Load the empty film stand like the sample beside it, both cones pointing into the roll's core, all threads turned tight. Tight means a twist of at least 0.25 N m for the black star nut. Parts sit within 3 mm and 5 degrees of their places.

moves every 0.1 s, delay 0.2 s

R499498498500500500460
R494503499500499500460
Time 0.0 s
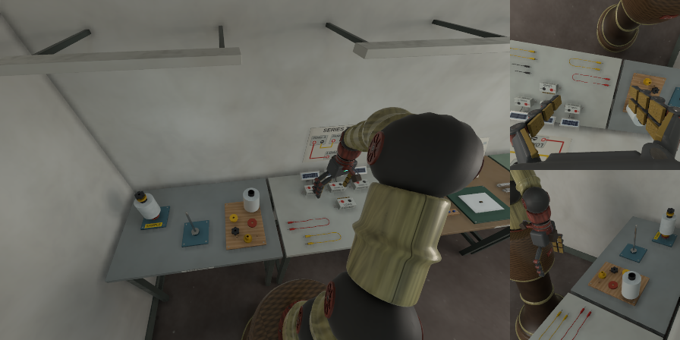C547 R582668378500600501405500467132e553543294

R486512501500497501460
R475523504500494502500
R466531506501491504500
R461536506502489505460
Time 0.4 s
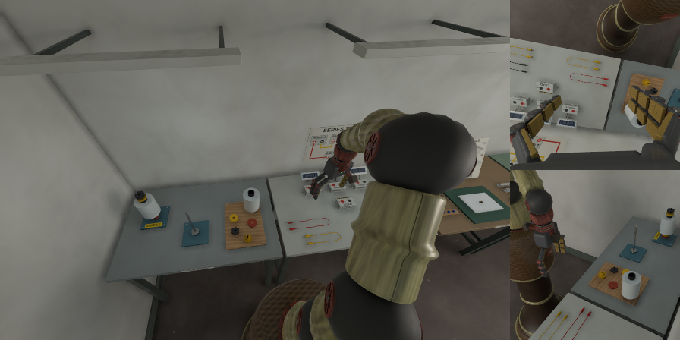C547 R577673379499600500407499463131e552545297

R460537506502487505460
R460538506502486506460
R460537506503485507460
R460538506503483507500
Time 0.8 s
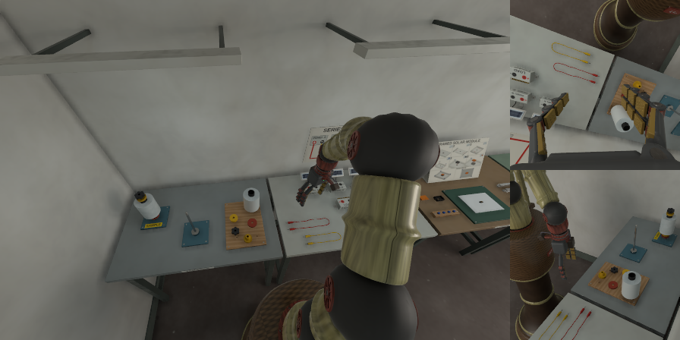C547 R561689383492600501415493447100e551550306

R459537507504483507500
R459537507505483507500
R460537506505482507500
R460537507506482507500
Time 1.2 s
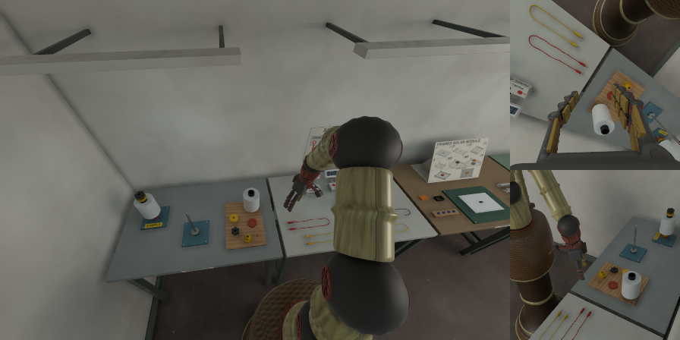C547 R546704386484599501429489431069e549556314

R460537507506482508500
R460537507506482508500
R460537507507483507500
R460538507507484507500
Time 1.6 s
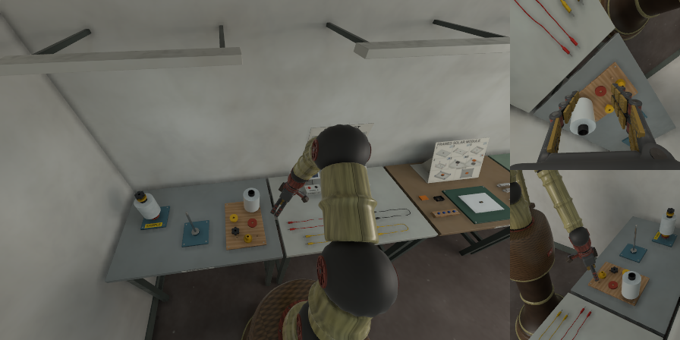C547 R527722389473596502454489412069e544570327

R460538507507485506500
R461538507507486506500
R462538507507488506500
R464539507506489505500
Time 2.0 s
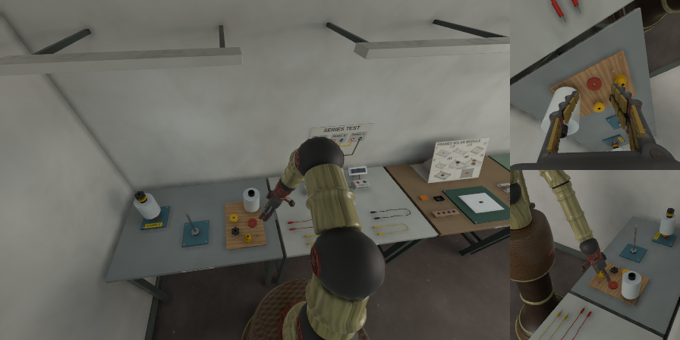C547 R513737392465594503473493404069e539581333

R467539506506490504500
R474536505505493503500
R484530502
R493519501
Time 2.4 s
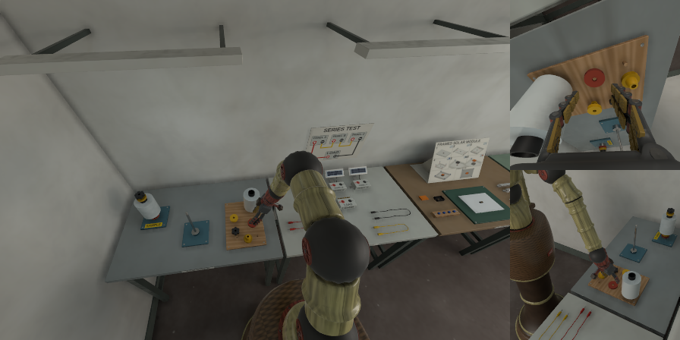C547 R498754395460591503488498401069e533598339

R498508500501500501500
hold
hold
hold
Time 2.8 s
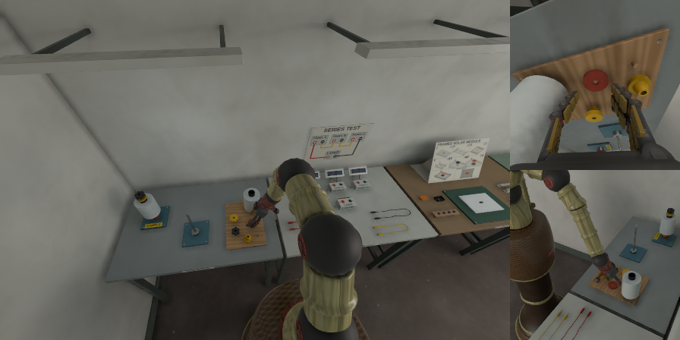C547 R495761395458591504490500401069e531607341

hold
hold
R501498499
hold
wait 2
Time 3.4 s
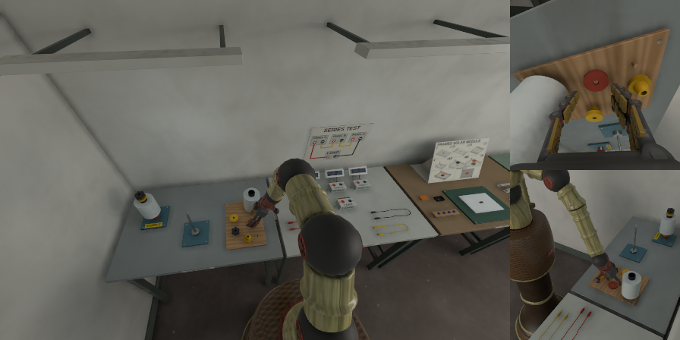C547 R496761396458591504490500401069e531607341

R501499498
R503500498
R504501497
R504502497
R503503497
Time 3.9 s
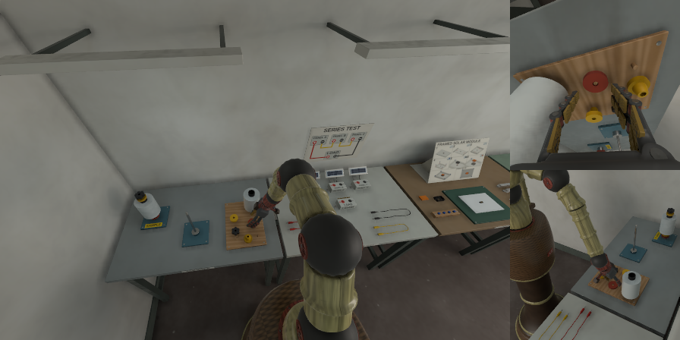C547 R496762395458591504490500401069e531607341

R503504498
R502504499
R501504499
R500504499
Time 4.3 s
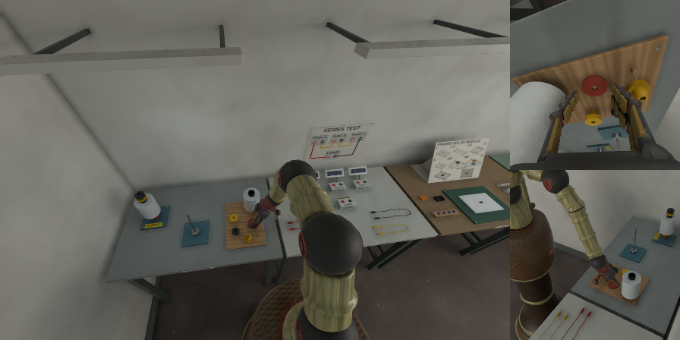C547 R497764395458591504490500401069e532609342

R500504498
R501504499
R501504499
R500503499
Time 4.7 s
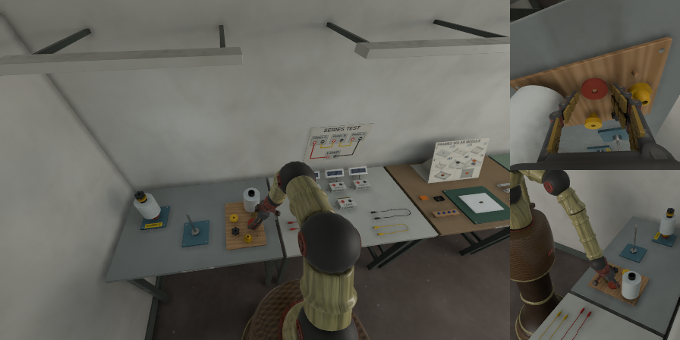C547 R497766395458591504490500401069e532611342

R500498499
hold
hold
hold
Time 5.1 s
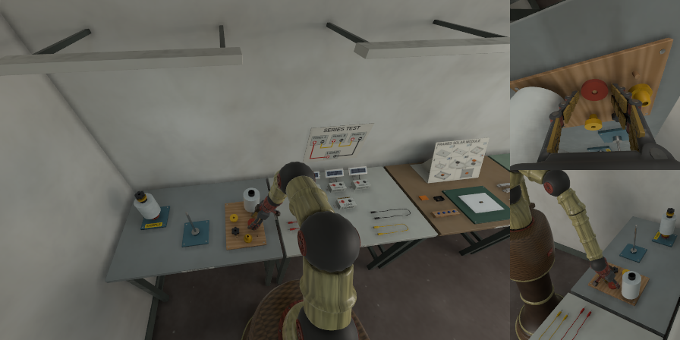C547 R497766395458591504490499401069e532612343

hold
hold
R500499499500500500478
hold
hold
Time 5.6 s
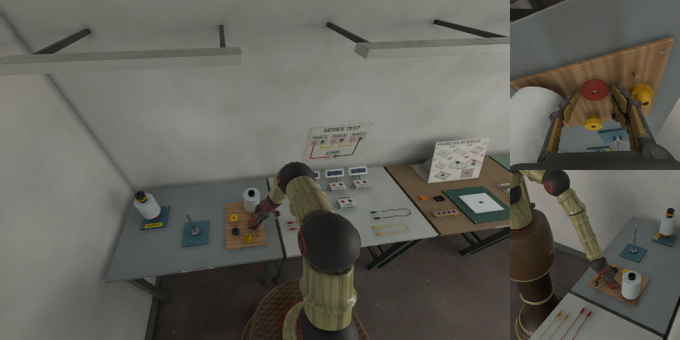C547 R497767395458591504490500401069e532611342

hold
hold
hold
hold
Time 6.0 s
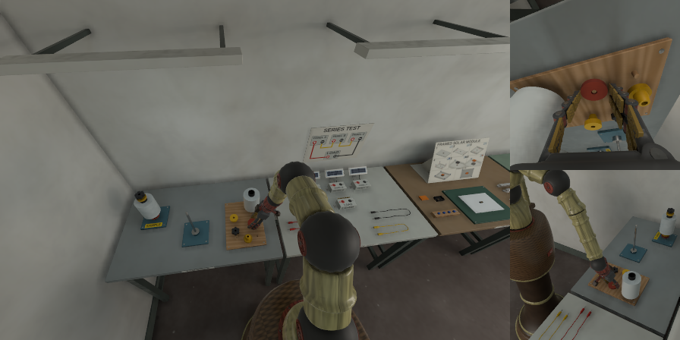C547 R497766395458591503490499401057e532611343

hold
hold
hold
hold
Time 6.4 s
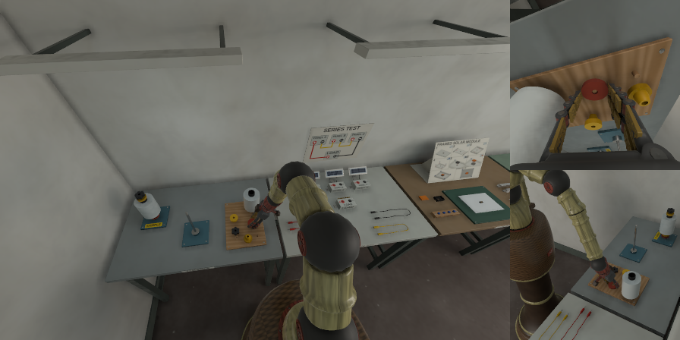C547 R497766395458591504490499401055e532611343

hold
R500488499
R497475498
R484462497501499500500
R471458492500497500500
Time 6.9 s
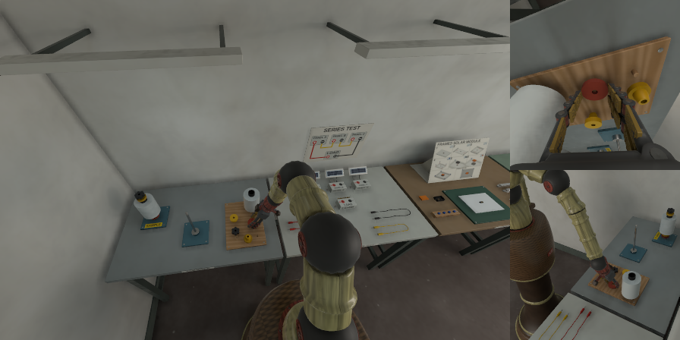C547 R497762394458591505489500401055e532607340

R462458492500496500500
R459460492499495501500
R458461492499494501500
R458461492499494501500
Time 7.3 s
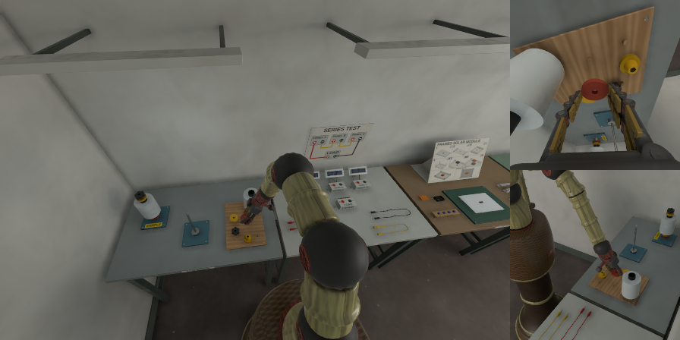C547 R483745392458591503494501400055e524594335

R459461491500494501500
R459461491500493501500
R459461492500493500500
R459462491499493500500
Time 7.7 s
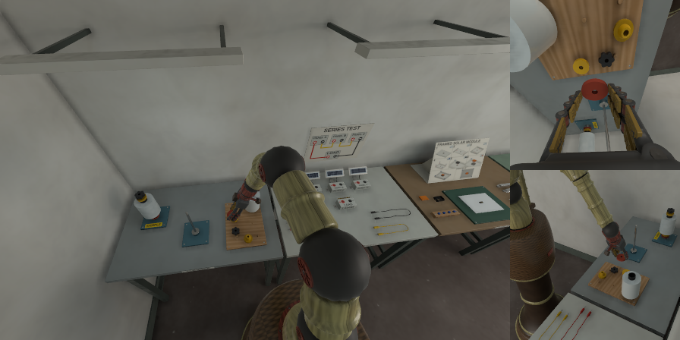C547 R465729389458591499503501400055e516584328

R458463492499493501500
R458463492500493501500
R457464492500494501500
R457465492500494501500
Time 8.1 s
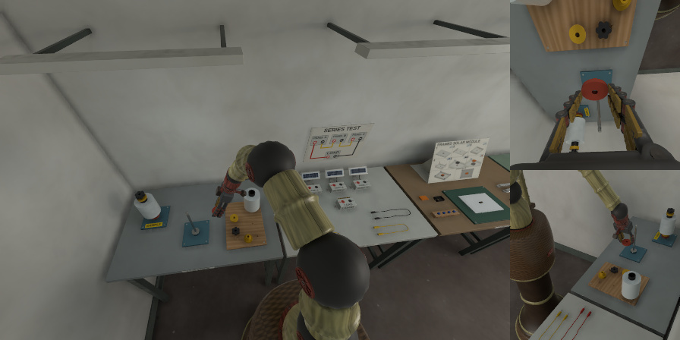C547 R447714385459591495513500401055e509576323

R457469491500495501500
R459472491500495500500
R461477492500496500500
R465482493499497501500
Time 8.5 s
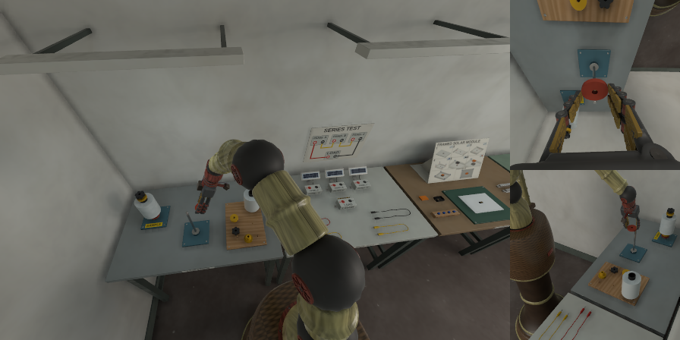C547 R431703383459591492520500402055e504573320

R470488494
R475490495500499501500
R482496496
R489500496
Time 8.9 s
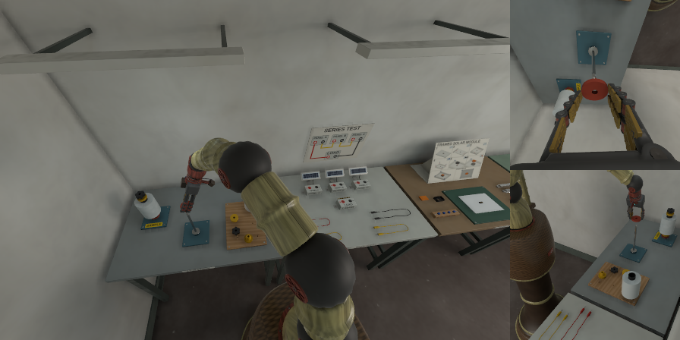C547 R416697380459591490524500403055e497573318

R496502498
R500501499
hold
hold
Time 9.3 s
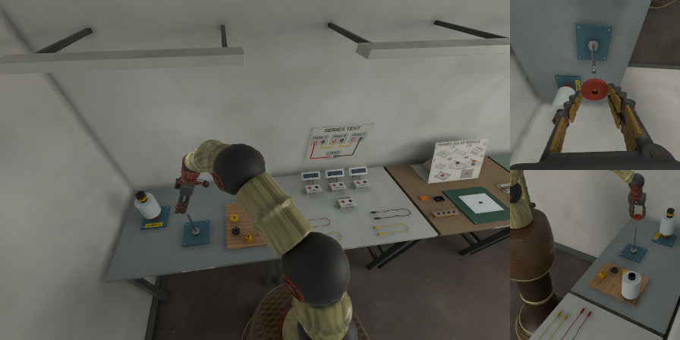C547 R412697379459591490524500403055e494574318

hold
hold
R502498499
hold
R503497499
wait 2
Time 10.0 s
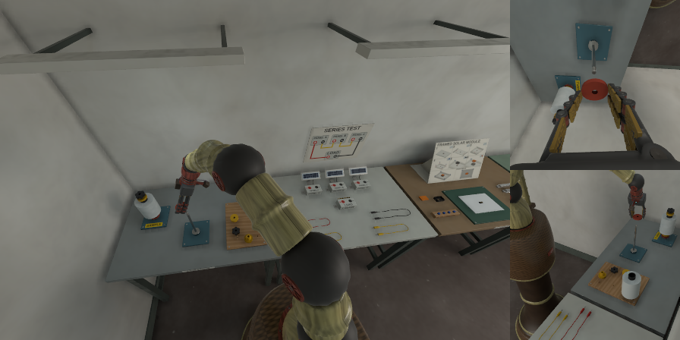C547 R412698379459591490524500403055e494575318

hold
R503504500
R506510501
R508515501
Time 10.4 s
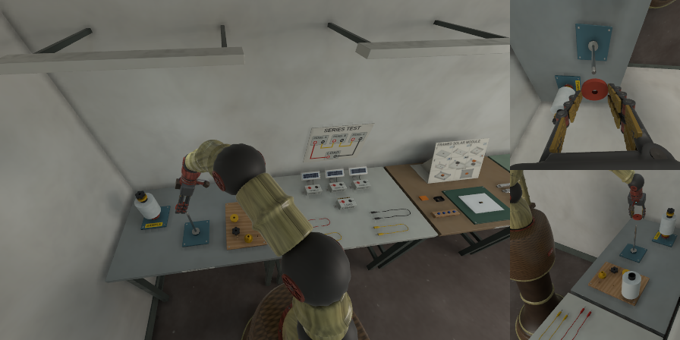C547 R412698379459591490524500403055e494575318

R507515501
R506514499
R504512499
R502507499
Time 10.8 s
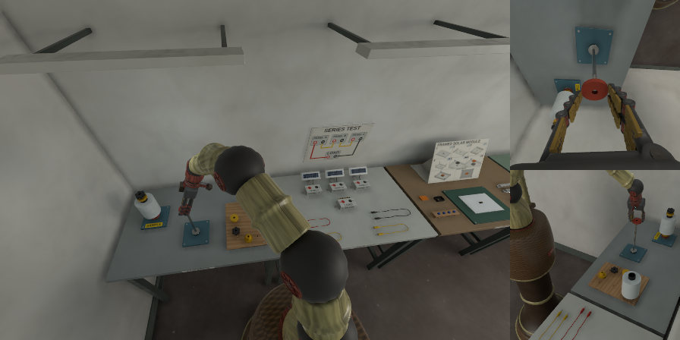C547 R414704380459591490524500403055e494577320

hold
hold
hold
R502499499
R502500499
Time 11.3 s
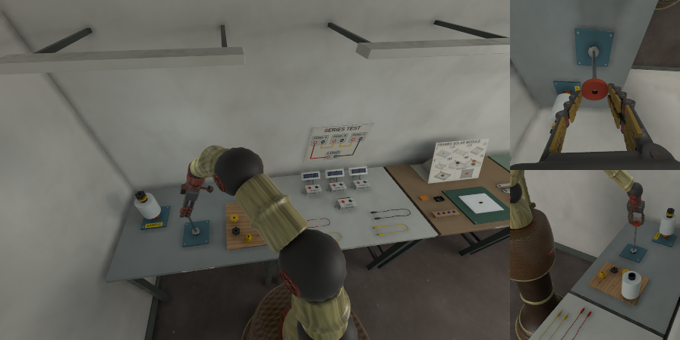C547 R415708380459591490524500403055e493579321

R502502499
R502502499
R502503499
R501502499
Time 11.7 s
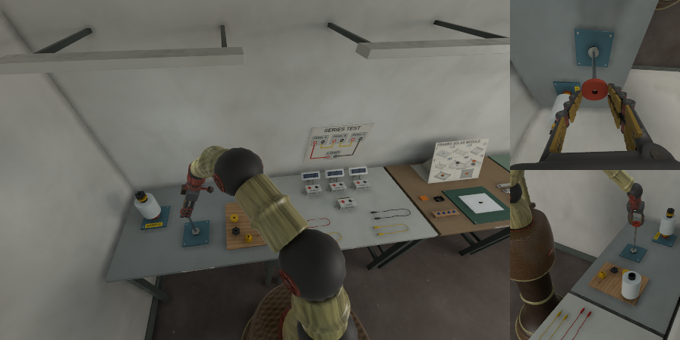C547 R415709380459591490524500403055e493580321

R501502499
R502501499
R502501499
hold
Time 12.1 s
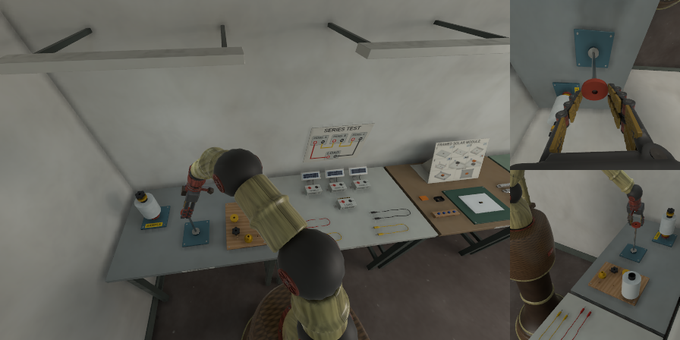C547 R415710380459591490524500403055e493581322

hold
hold
R501507499
R501517499
R502526499
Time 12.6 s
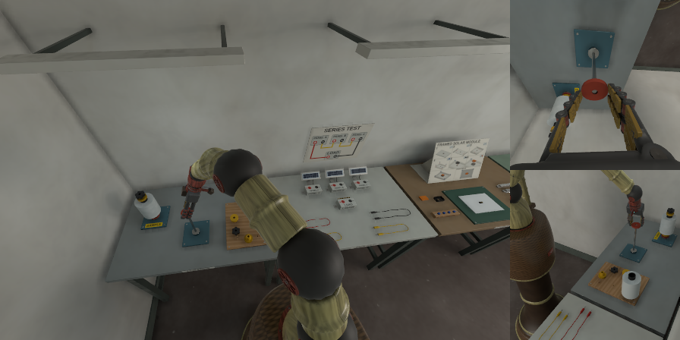C547 R415711380459591490524500403055e493581322

R502530499
R502534499
R501532499
R501531499
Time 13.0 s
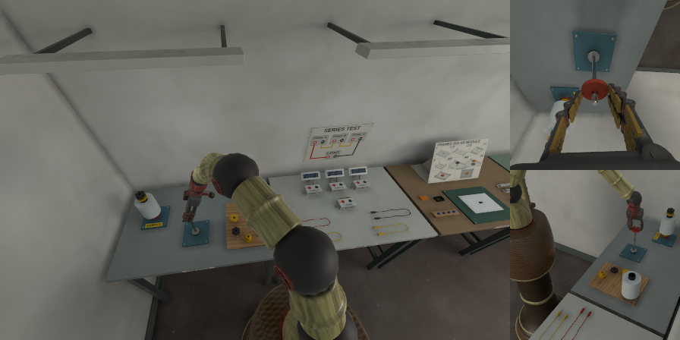C547 R415721380459591490524500403055e490588325

R502532499
R502532499
R501532499
R502532499
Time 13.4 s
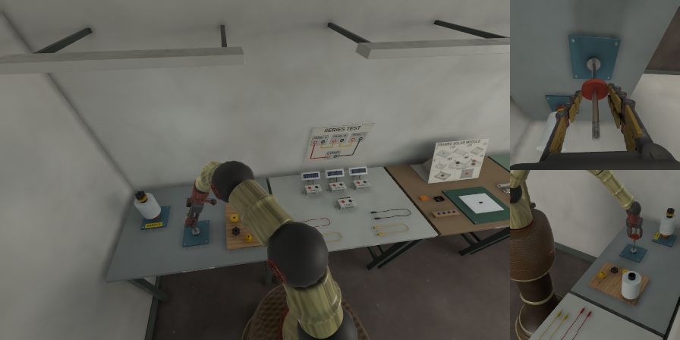C547 R415736380459591489524499403055e488598328

R502532499
R502530499
R501528498
R501522498
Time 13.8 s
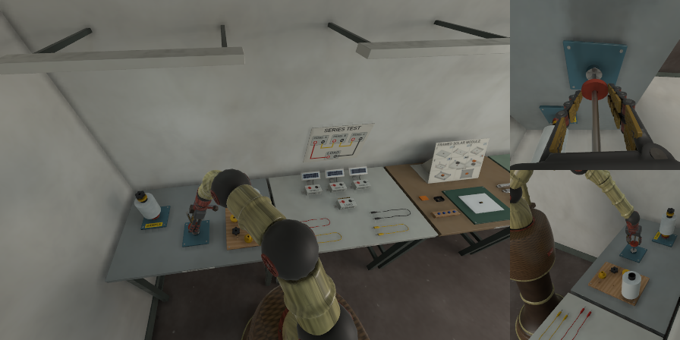C547 R415750380459591489524500403055e486609331

R502515498500500501514
R502507499
R501502499
R501499499
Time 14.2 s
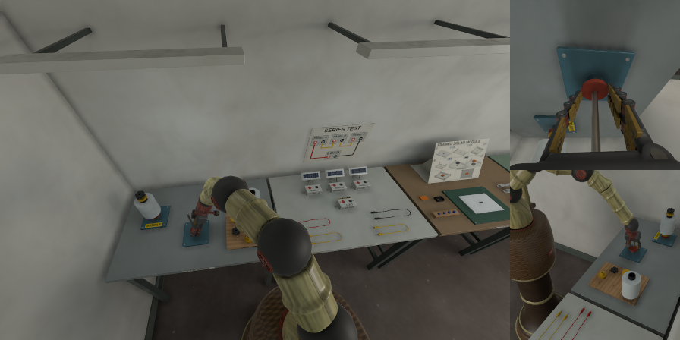C547 R415761380459591490524500403055e484617333

hold
hold
hold
hold
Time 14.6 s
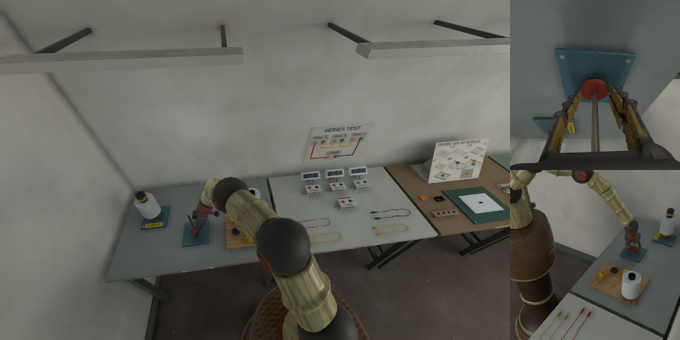C547 R415762380459590490524500403067e484618333

hold
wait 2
R511491499
R522485499500499500493
R537482498
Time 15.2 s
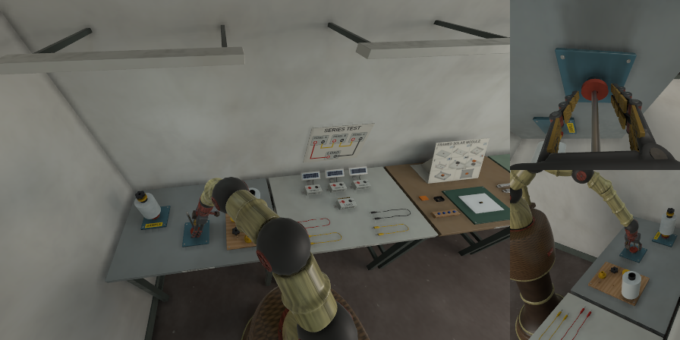C547 R415762380459590490524500403069e484618333

R549485495500499500500
R556488493500498500500
R557490492
R556492491500498499500
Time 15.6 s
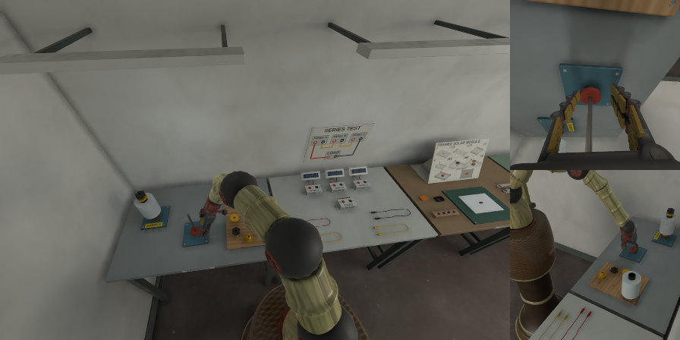C547 R429756379459590490525500403063e493610333

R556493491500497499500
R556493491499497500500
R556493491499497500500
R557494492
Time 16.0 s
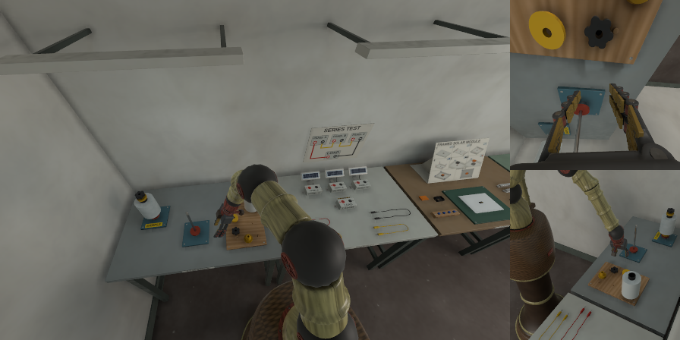C547 R451753376459591489528501404062e505603332

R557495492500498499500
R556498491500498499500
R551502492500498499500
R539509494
